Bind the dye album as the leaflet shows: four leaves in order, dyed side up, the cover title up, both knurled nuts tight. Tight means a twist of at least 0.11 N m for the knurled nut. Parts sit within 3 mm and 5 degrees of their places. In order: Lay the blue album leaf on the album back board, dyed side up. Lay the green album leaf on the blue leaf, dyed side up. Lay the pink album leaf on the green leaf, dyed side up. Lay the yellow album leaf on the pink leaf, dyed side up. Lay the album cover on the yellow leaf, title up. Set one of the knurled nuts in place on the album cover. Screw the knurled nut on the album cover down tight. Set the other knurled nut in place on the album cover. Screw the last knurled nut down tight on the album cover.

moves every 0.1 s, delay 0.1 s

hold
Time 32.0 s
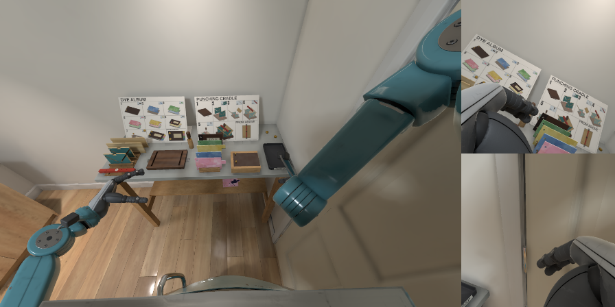C546 R555604318495578562600500507096t515488623i524605624m506606625e575517303 L426616320585529544544507410096t515512623i521394624m504394625e411610207

hold
Ri501500500
Ri502500500m501500500
Rm502500500
Rm502500500
hold
Ri501500500
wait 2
B502501500
B507504501
B515508501
B523512502
B530515503
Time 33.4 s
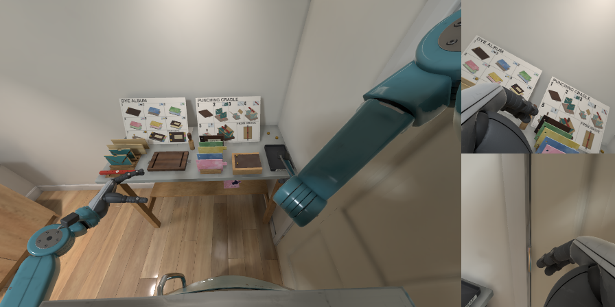C546 R555604318495578563600500507096t515488623i524605624m506606625e575517302 L425616321585529544544508411096t515512623i521394624m504394625e411610207

B536519503
B541522503
B546524504
B551527505
B554529505
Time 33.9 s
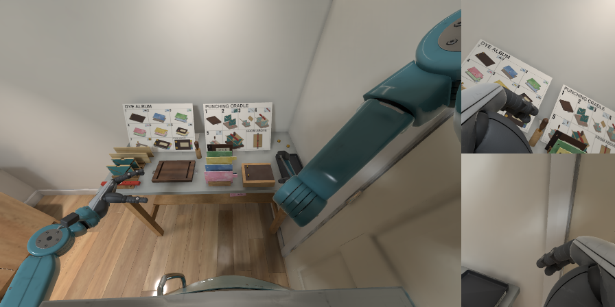C546 R555604318495578563600500507096t515488623i524605624m506606625e574517303 L425616320585529544544507410096t515512623i521394624m504394625e410610208

B557530504
B559531505
B560532505
B560532505
B559531505
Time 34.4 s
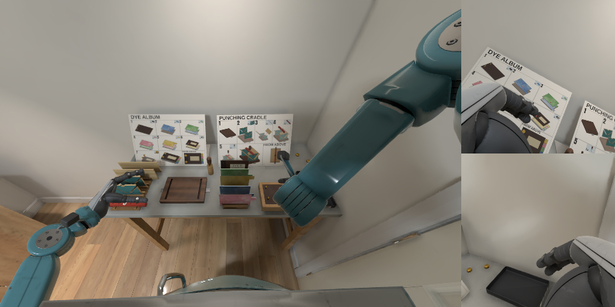C546 R555604318495578562600500507096t515488623i524605624m506606625e577517299 L426616320585529544544507410096t515512623i521394624m504394625e412610204

B557530505
B555529505
B551527505
B547525504
B542522503
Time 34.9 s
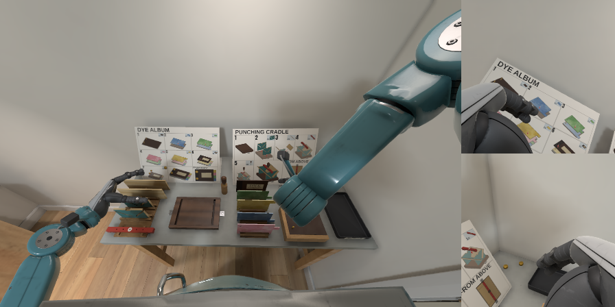C546 R555604318496578562600500507096t515488623i524605624m506606625e575517302 L426616320585529544544507410096t515512623i521394624m504394625e411610207

B537519503
B530516503
B524513502
B517509501
B509505501
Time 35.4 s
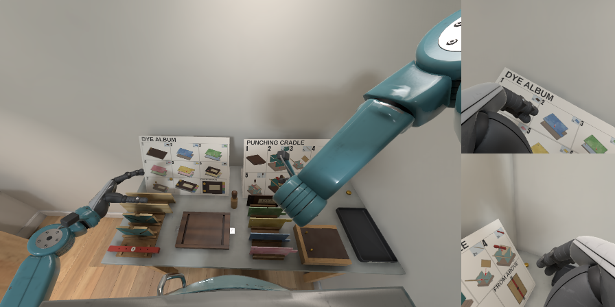C546 R555604318496578562600500507096t515488623i524605624m506606625e576517301 L426616320585529544544507410096t515512623i521394624m504394625e411610206

hold
hold
hold
hold
hold
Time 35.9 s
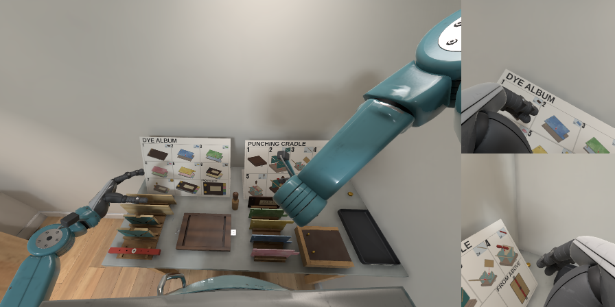C546 R555604318495578563600500507096t515488623i524605624m506606625e574517303 L425616320585529544544507410096t515512623i521394624m504394625e410610208

R494498502495507509500t500504501i500493501m500496500 L502501500500500501500
R488496503491514518500t500509501i500487501m500490500e534499491 L504501498500500502500
R486495505489516522500t500511501i500486501m500488500e542506489 L505501498500499502500
R487496505488516522500t500513500i500489500m500488500e537508489 L505501499500499502500
R486496505488516522500t500512500i500489500m500488500 L505502499500500503500
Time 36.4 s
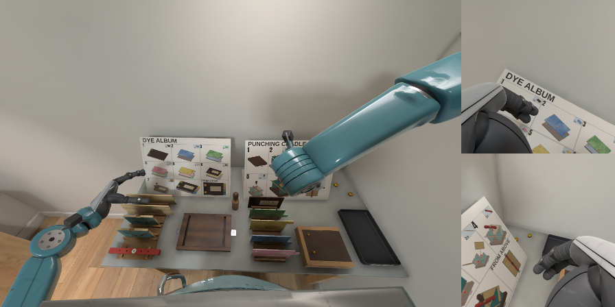C546 R550603319486583554596524487081t515498624i524592626m506596625e586518300 L427617320584531545544508411096t515512623i521394624m504394625e411610206

R485495505489516522500t500512500i500489500m500488500 L504502498
R486495504489516522500t500513500i500489500m500488500 L504501498500500502500
R486496504489517522500t500512500i500488500m500488500 L505501498500499502500
R486497504489516522500t500510500i500488500m500488500 L505502499500499503500
R486497505489516522500t500509500i500487500m500488500 L504502499
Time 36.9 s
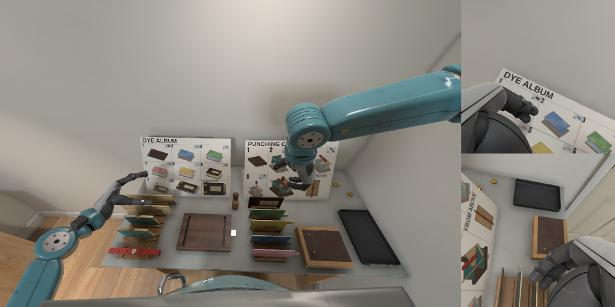C546 R541601321467584543571552452044t515517624i524574626m506577625e599522295 L429618319582535545545510411096t515512623i521394624m504394625e412610205

R487497505488517523500t500509500i500494500m500488500 L504501499501500502500
R487497505488518524500t500510500i500495500m500495500 L504501498501500503500
R488498506488518524500t500504500m500496500 L505501498500500503500
R488499507488518524500t500504500m500498500 L505501498500499502500
R490499508488519523500t500502499i500498499m500497499e515519490 L504502499500499502500
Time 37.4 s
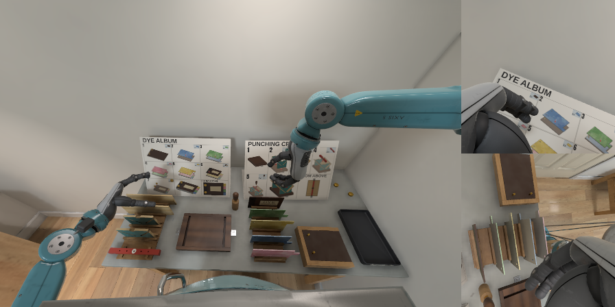C546 R532599324444573539520558421021t515528625i524564626m506564626e611533289 L432619318580539546545513412096t515512623i521394624m504394625e414610203

R491500508489519523500t500507498i499496498m500495498e513518490 L504502499500500502500
R493501509489518522500t500501500i500500499m501500500 L504502498500500502500
R494502510489518522500i500502501m500501501 L504501498500499503500
R495503511490518522500t500498501m500502501 L505501499500499503500
R497504512490518521500 L505501499500500502500
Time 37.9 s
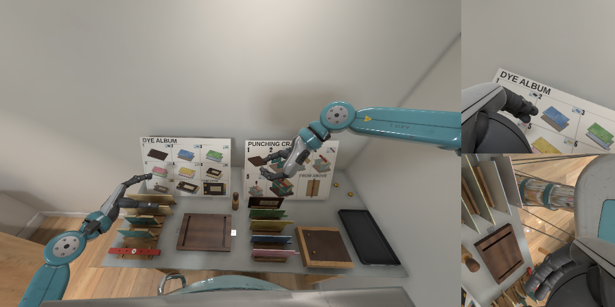C546 R528598329433558546474540412018t515530624i524563625m506563625e616541285 L434620318578542547545515412096t515512623i521394624m504394625e415610202

R499504513490518520500 L504502498500500502500
R499504514490518520500 L504502498500500502500
R500505514490518519500 L505501499500500503500
R502506515490518518500 L505501499500499503500
R504507517491518518500 L504501499500499502500
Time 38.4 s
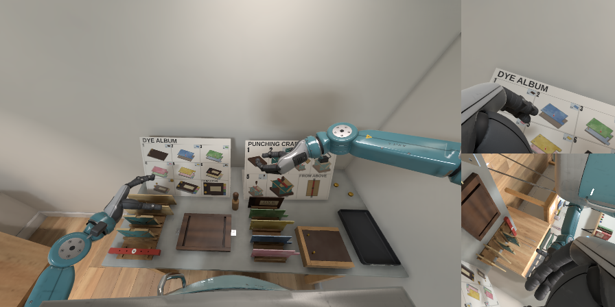C546 R528600337433544559437508423018t515530624i524564626m506563625e620554279 L436621317575546547544517412096t515512623i521394624m504394625e417610201

R505508518491518518500 L504502498500500502500
R507508520491518518500 L504502498500500502500
R508508521490519518500 L505501498501499502500
R509509522489521519500 L505501499501499502500
R510510522487522520500 L505502499500500503500
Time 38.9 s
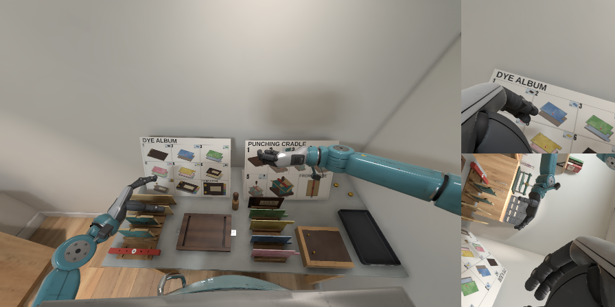C546 R532604349444535575417467454018t515530624i524564626m506563625e620570273 L439621316573548549545520413096t515512623i521394624m504394625e421611200

R511509520486523520500 L504502499500500503500
R510508516486522519500 L504501498500500502500
R510506511486521517500 L504501498500500502500
R509504508486521516500 L505501498500499502500
R508503504486520516500 L505501499500499503500
